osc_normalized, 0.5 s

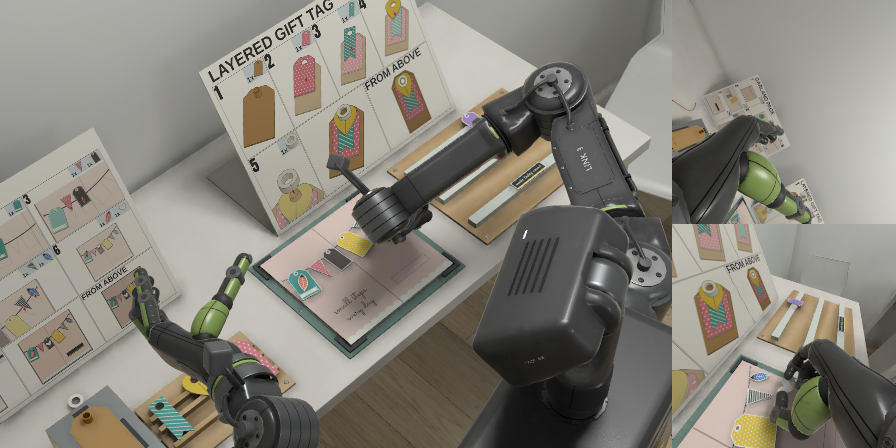R 479 -345 37, 42 -8 -90, -20 -98 0, 8, tips 17 31 106, 18 63 108, 7 44 68, -10 41 60, -22 41 54. L 417 130 456, 52 -85 5, -83 -48 27, 96, tips 15 12 123, 21 -106 124, 4 -106 125, -13 -107 122, -28 -104 102. Base. Camera -157 639 1389, 39 -52 -76, -84 -55 -5

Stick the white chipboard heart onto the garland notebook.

[0.167, 0.469, -0.063, -0.002, -0.006, 0.035, 0.92, 0.000, 0.000, 0.000, 0.000, 0.000, 0.000, 0.000, 0.000, 0.000, 0.000, 0.000, 0.000, 0.000, 0.000, 0.000, 0.000, 0.005, 0.000, 0.000, 0.000, 0.000, -1.00, 0.000, 0.000, 0.000, 0.000, 0.000, 0.000, 0.000, 0.000, 0.000, 0.000, 0.000, 0.000, 0.000, 0.000, 0.000, 0.000, 0.000, 0.000]
